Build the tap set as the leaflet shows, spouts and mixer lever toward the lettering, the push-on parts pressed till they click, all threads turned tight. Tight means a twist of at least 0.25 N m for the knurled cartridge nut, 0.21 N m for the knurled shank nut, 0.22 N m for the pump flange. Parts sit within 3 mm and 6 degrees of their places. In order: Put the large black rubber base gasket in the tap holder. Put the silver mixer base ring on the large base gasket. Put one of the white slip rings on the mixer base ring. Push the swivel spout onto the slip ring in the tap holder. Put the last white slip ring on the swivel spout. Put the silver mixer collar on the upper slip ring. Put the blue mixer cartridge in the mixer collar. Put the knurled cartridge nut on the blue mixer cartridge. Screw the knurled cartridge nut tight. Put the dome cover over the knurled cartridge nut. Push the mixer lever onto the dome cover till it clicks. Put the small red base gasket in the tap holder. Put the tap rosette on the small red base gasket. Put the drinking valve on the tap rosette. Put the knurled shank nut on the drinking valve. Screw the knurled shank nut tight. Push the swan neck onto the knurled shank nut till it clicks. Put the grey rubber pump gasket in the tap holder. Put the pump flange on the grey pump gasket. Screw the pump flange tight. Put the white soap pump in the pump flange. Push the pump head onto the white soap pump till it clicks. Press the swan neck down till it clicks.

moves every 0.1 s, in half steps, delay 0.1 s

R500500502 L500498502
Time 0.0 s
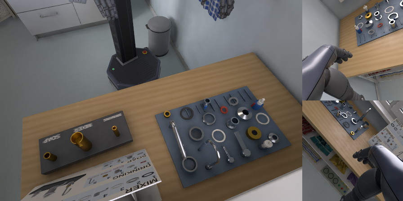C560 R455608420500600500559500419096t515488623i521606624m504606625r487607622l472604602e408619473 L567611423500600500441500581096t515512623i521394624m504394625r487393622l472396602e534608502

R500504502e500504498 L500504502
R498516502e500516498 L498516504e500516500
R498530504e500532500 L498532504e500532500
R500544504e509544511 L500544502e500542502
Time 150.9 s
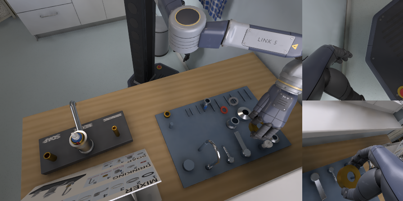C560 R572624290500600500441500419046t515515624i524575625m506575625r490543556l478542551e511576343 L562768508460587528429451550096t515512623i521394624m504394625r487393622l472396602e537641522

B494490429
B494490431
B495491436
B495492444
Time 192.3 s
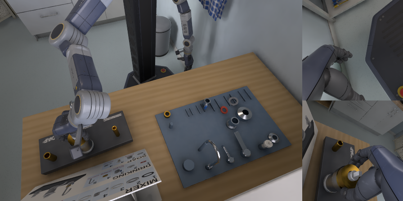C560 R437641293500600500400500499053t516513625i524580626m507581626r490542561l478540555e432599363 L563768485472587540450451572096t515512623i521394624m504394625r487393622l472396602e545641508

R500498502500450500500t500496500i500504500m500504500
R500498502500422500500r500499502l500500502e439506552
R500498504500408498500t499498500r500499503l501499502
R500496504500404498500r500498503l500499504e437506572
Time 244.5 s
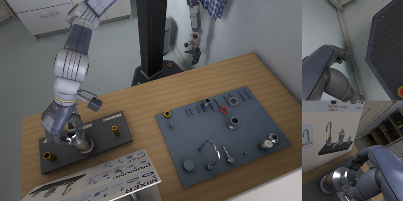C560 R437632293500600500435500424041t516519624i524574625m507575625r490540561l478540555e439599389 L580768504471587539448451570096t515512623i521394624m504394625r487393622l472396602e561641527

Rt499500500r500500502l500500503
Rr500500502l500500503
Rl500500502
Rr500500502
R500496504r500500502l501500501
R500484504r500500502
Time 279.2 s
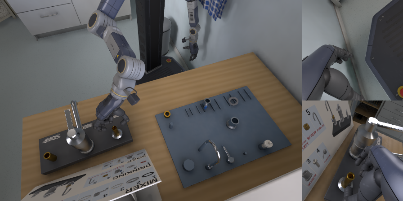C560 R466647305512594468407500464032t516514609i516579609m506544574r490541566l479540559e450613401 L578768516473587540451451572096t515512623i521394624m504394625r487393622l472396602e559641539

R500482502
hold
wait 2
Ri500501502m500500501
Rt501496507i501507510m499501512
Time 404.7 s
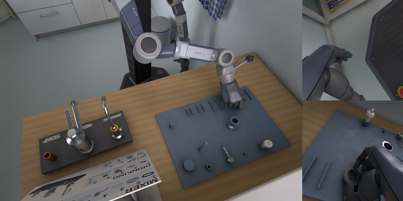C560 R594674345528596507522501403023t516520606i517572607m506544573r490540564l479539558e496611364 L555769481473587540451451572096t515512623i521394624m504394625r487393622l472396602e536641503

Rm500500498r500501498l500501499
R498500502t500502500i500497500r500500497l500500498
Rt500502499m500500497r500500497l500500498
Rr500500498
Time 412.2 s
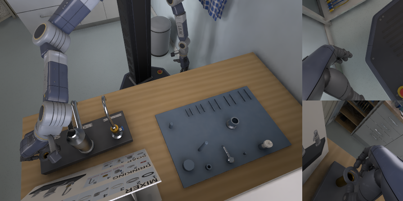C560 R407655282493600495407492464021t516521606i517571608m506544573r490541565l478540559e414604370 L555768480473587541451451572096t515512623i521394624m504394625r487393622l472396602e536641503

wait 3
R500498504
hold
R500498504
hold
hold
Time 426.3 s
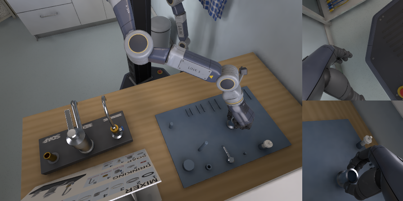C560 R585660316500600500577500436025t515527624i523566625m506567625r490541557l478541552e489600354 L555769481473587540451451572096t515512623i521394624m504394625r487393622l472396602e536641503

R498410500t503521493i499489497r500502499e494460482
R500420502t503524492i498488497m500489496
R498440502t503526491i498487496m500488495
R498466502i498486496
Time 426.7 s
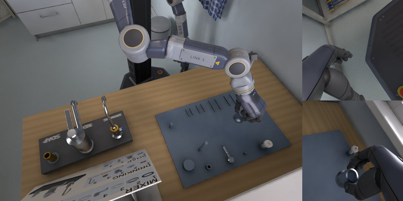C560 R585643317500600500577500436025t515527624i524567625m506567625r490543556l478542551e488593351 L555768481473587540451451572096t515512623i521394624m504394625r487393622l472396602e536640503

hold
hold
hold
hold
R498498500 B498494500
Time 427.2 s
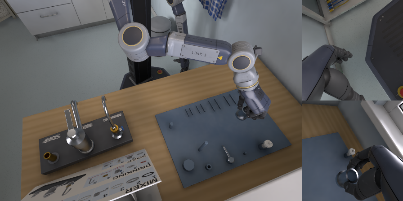C560 R585640317500600500577500436024t515527624i524566625m506567625r490543556l478542551e488593351 L555768481473587540451451572096t515512623i521394624m504394625r487393622l472396602e536640503

B496483500
B493471500
B490460500
B487451499
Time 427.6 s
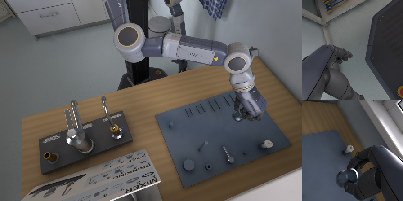C560 R577640313499600500577501436024t515527624i524566625m506567625r490543556l478542551e476593347 L546769478472587540451451572096t515512623i521394624m504394625r487393622l472396602e525640499

R494498501500498498500 B485445499
B484442500
R500498504 B484440500
B485440500
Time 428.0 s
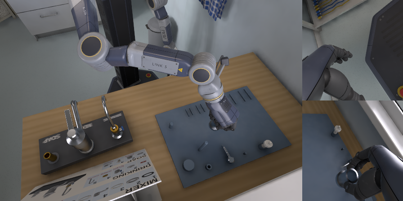C560 R552640305500600500577500437024t515527624i524566625m506567625r490543556l478542551e451593338 L522768469473587540451451572096t515512623i521394624m504394625r487393622l472396602e500640490

B486444500
B487449500
B489457499
B491466500
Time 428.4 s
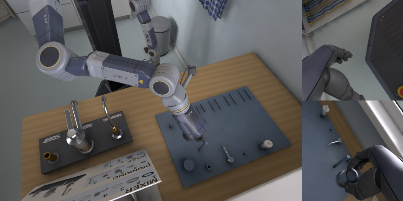C560 R525640295500600500577500436024t515527624i524566625m506567625r490543556l478542551e429593330 L496768459473587541451451572096t515512623i521394624m504394625r487393622l472396602e478641482

B494478500
B497489500
hold
hold
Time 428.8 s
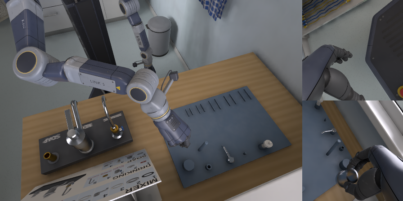C560 R519640293500600500577500436024t515527624i524566625m506567625r490543556l478542551e423593328 L490768457473587541451451572096t515512623i521394624m504394625r487393622l472396602e472641480

hold
hold
hold
hold
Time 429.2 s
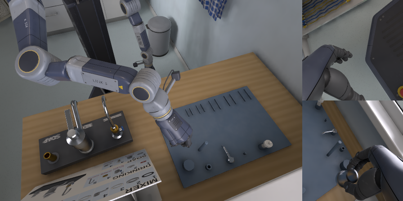C560 R520640293500600500577500436024t515527624i524566625m506567625r490543556l478542551e423593328 L490769458473587541451451572096t515512623i521394624m504394625r487393622l472396602e472640480

hold
hold
R498468502
R498436502
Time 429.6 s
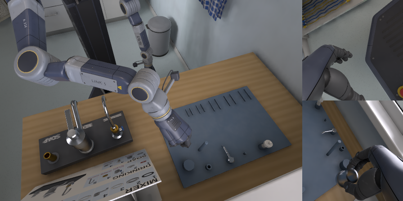C560 R520640293500600500577500436024t515527624i524566625m506567625r490543556l478542551e423592328 L490769458473587541451451572096t515512623i521394624m504394625r487393622l472396602e472640480

R498418500
R496412502
R492408503500498500500e503450490
R478414500500494500500
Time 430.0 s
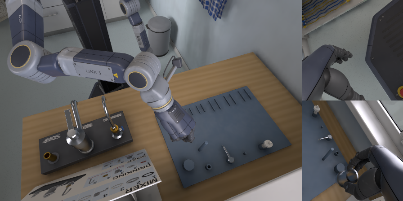C560 R520622294500600500577500437024t515527624i524566625m506567625r490543556l478542551e423583326 L490768458473587541451451572096t515512623i521394624m504394625r487393622l472396602e472640480

R437440494500484500500i497485495
R396468488500472500500
R374488484502468500500
R368496486502466500500e385530493
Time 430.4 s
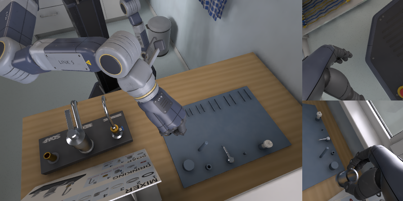C560 R504610292500600499586499449025t515527624i523566625m506567625r490543556l478542551e405584322 L490769458473587540451451572096t515512623i521394624m504394625r487393622l472396602e472640480

R368498488500464502500e390526502
R370498488500464502500e402522509
R372500488502464500500e411524516
R372500486502464500500e422524521
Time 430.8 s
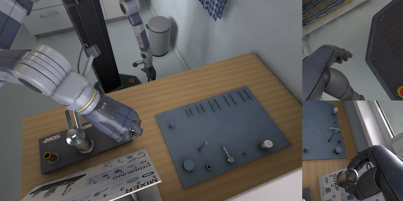C560 R475610289500600499596500474025t515527624i523566625m506567625r490543556l478542551e382590324 L490768457473587540451451572096t515512623i521394624m504394625r487393622l472396602e472641480

R370498486502466502500e430516523
R370498486500466502500e438508522
R372498488500464500500e444502521
R372500488502464500500e452494519
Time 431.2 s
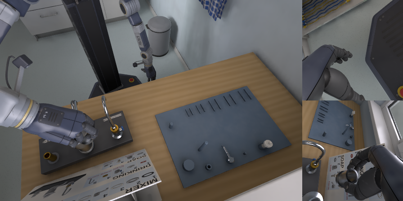C560 R446610286500600499600500500025t515527624i523566625m506567624r490543556l478542551e368592329 L490768458473587541451451572096t515512623i521394624m504394625r487393622l472396602e472641480

R370500488502464502500
R372502488500466502500
R384516489500468502500
R401534489502472502500
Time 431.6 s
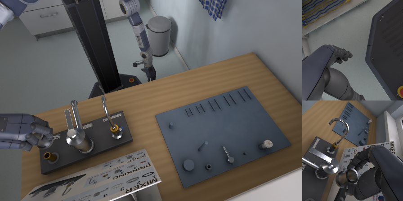C560 R418610283500600499597500526025t515527624i523566625m506567624r490543556l478542551e360591333 L490768457473587541451451572096t515512623i521394624m504394625r487393622l472396602e472640480

R439560494502484500500e487514513
R476582500500494500500e492532517
R494590503e500542516
R500588504e503540514
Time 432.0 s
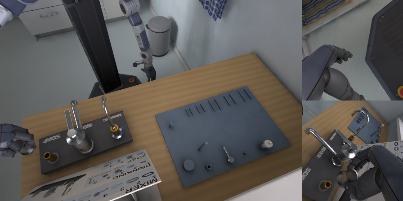C560 R407625281501600500593499536025t515527624i523566625m506567624r490543556l478542551e358597336 L490768457473587541451451572096t515512623i521394624m504394625r487393622l472396602e472641480

R500574502
R500556502
R500530504
R502508504
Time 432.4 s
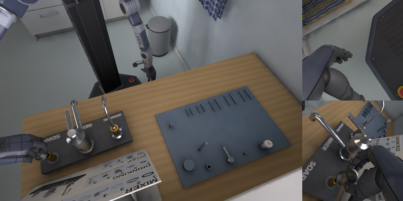C560 R407640281501600500593499536025t515527624i523566625m506567624r490543556l478542551e359603338 L490768457473587541451451572096t515512623i521394624m504394625r487393622l472396602e472641480

hold
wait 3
R500498504
hold
hold
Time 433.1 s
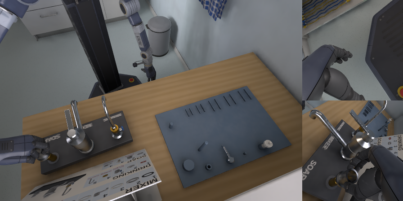C560 R407641282500600500593500536025t515527624i523566625m506567624r490543556l478542551e359603338 L490768457473587541451451572096t515512623i521394624m504394625r487393622l472396602e472641480

hold
R501508506
R499520508500500502500
R499520508
R500512504
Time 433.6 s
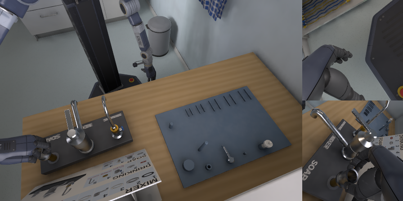C560 R407644282500600500593500536025t515527624i523566625m506567624r490543556l478542551e359605340 L490768457473587541451451572096t515512623i521394624m504394625r487393622l472396602e472641480

R500508502
R500508502
hold
R502500504
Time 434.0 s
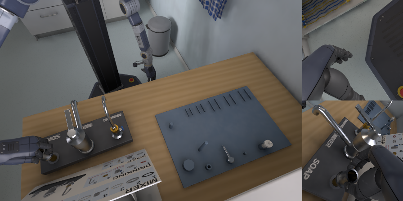C560 R407646282500600500593500536025t515527624i523566625m506567624r490543556l478542551e359605340 L490768457473587541451451572096t515512623i521394624m504394625r487393622l472396602e472641480

hold
R500498502
hold
hold
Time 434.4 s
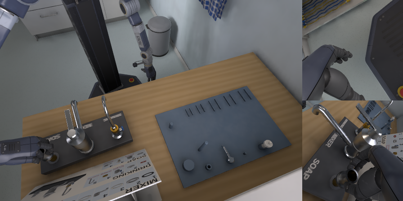C560 R407647282500600500593500536025t515527624i523566625m506567624r490543556l478542551e359606340 L490768457473587541451451572096t515512623i521394624m504394625r487393622l472396602e472641480

hold
hold
hold
hold
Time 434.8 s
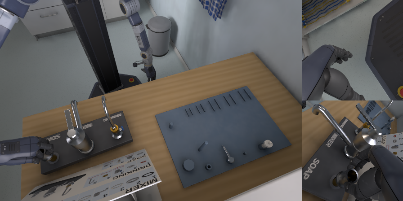C560 R407647282500600500593500536025t515527624i523566625m506567624r490543556l478542551e359606340 L490768457473587541451451572096t515512623i521394624m504394625r487393622l472396602e472641480

hold
hold
Rt502525491m500489496
hold
hold
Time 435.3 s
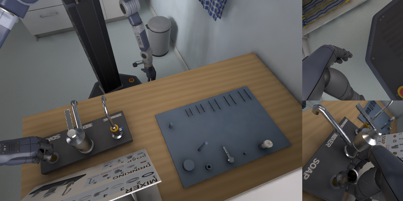C560 R407647282500600500593500536025t514527624i523566625m506567624r490543556l478542551e359606340 L490768457473587541451451572096t515512623i521394624m504394625r487393622l472396602e472641480

hold
hold
R500518504
R500538504
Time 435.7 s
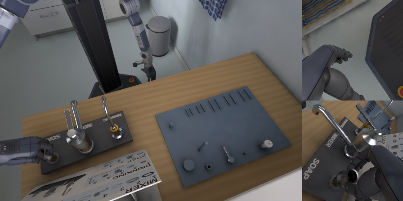C560 R407648282500600500593500536025t514527624i523566625m506567625r490543556l478542551e359606340 L490768458473587541451451572096t515512623i521394624m504394625r487393622l472396602e472641480

R500540502
R500532502
R500518504
Rt503518495i499489496m501492497
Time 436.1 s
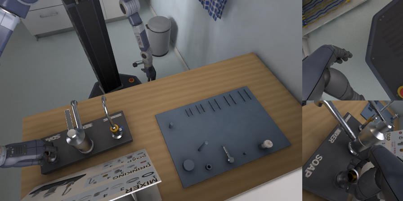C560 R407655282500600500593500536025t513527624i523566625m506567625r490543556l478542551e361609341 L490768457473587541451451572096t515512623i521394624m504394625r487393622l472396602e472641480

Rt504520494i499488496m501491497
Rt505523493i498487496m500490496
Rt505526492i498486496m500488496
R500498504500506500500t505526491e492498505
R500498504500518500500
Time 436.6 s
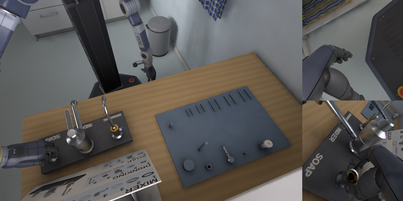C560 R407656282500600500593500535025t513527624i523565625m506567625r490543556l478542551e360609341 L490768457473587541451451572096t515512623i521394624m504394625r487393622l472396602e472640480

R500498504500534500500
R500498504500550500500
R500498504500572500500
R501498506500590500500e473550575
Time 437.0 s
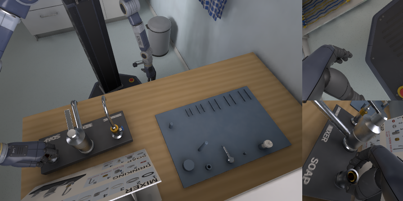C560 R407656282499600500600501505025t513527624i524565625m507567625r490543556l478542551e356616350 L490768457473587541451451572096t515512623i521394624m504394625r487393622l472396602e472640480

R503498506500598500500t507526491
R502498504500600500500
R502498504498600500500
R502498504498600500500
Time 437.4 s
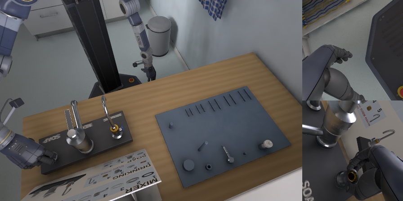C560 R408656282500600501577501437024t513527624i524565625m507568625r490543556l478542551e356626365 L490768457473587541451451572096t515512623i521394624m504394625r487393622l472396602e472641480

R504498504500600500500
R504498502500600500500e543530508
R504498502500600500500t508526491m499488495
R502498502500600500500
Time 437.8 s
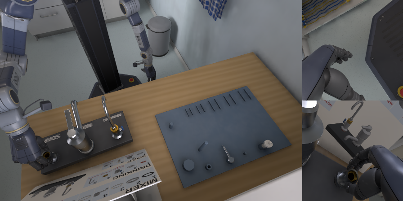C560 R408656282500600501513501401025t514527624i524565625m507568625r490543556l478542551e365634368 L490768457473587541451451572096t515512623i521394624m504394625r487393622l472396602e472641480

R502498502500600502500e548500455
R502498502498600502500
R502498500498600502500
R502496500500594500500e554476435
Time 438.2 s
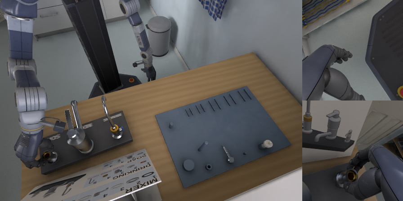C560 R408656282500600500441500419025t516527624i524566625m506567624r490543556l478542551e376632357 L490768458473587541451451572096t515512623i521394624m504394625r487393622l472396602e472641480

R502496500500558500500
hold
R502496502498504500500
hold
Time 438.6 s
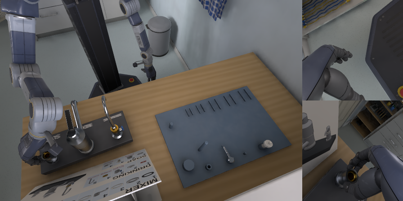C560 R408656282500600500417500445025t516527624i524566625m506567624r490543556l478542551e380630352 L490768458473587541451451572096t515512623i521394624m504394625r487393622l472396602e471641480

hold
R502498500500498500500t503520494i498489496m500492497
R502498500500494500500t501507499i499496499m500497499
R502496502500486500500t500499500i500501500m500501500
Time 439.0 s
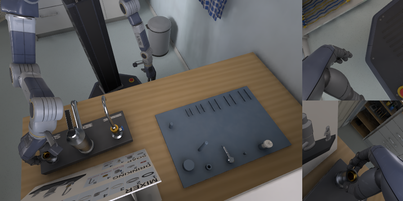C560 R408656282500600500417500444025t516527624i524566625m506567624r490543556l478542551e380630352 L490768458473587541451451572096t515512623i521394624m504394625r487393622l472396602e472641480

R502498502500472500500t500498500i500502500m500502500
R502498502500440500500t500497500i500503500m500503500
R498498504500412500500t500496500i500503500m500503500e447516557
R496498504500402498500i500503500m500503500
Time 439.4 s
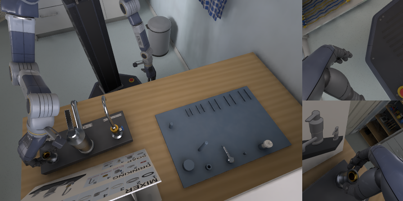C560 R408656282499600501441500419031t516524624i524569625m506571625r490543556l478542551e373633360 L490768457473587541451451572096t515512623i521394624m504394625r487393622l472396602e472641480

R498498504500400498500m500501500r500499502l500499501e449506555
R498498502500398500500r500498504l501498503
R498498500500398500500r500497505l501497504
R498498500500398498500r500499506l501499505e446470501
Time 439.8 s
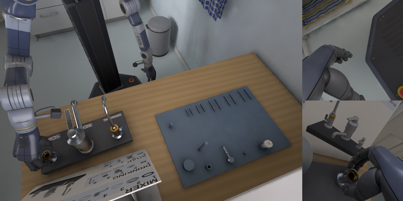C560 R408656282499600501514501401036t515521624i524572625m506572625r490542559l478540553e362632368 L490768458473587540451451572096t515512623i521394624m504394625r487393622l472396602e472640480

R498498502500400496500
R498498502500400498500r500501503l500500502
R498496500500398498500r500500502l500500502
R500496500502398498500
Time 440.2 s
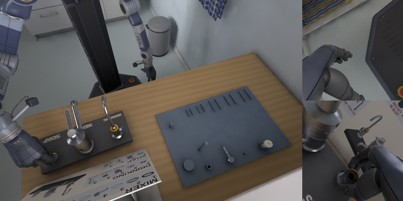C560 R408656282499600500580501439036t515521624i524572625m506572625r490541564l479539557e354623361 L490768458473587541451451572096t515512623i521394624m504394625r487393622l472396602e472641480

R500496500502398498500r500499501l500500502
R500496502500398498500r500499501
R500496502500400498500e534438416
R502498502500400500500r500500501
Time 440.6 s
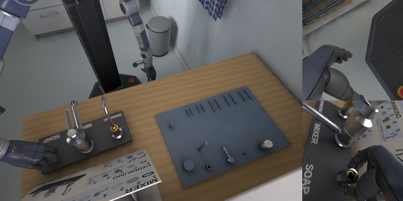C560 R407656282500600500599500513036t515521624i524572625m506572625r490540565l478539560e358610344 L490768457473587541451451572096t515512623i521394624m504394625r487393622l472396602e472641480

R500498502500398500500
R500498502500398500500
R500496502500406500500
R500496502500442500500
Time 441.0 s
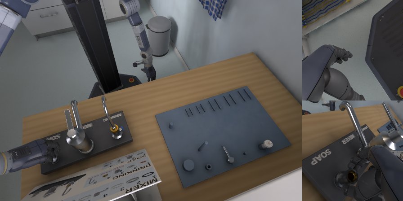C560 R408656282500600500562500579036t515521624i524572625m506572625r490540566l478539560e375598329 L490768457473587541451451572096t515512623i521394624m504394625r487393622l472396602e471641480

hold
hold
hold
hold
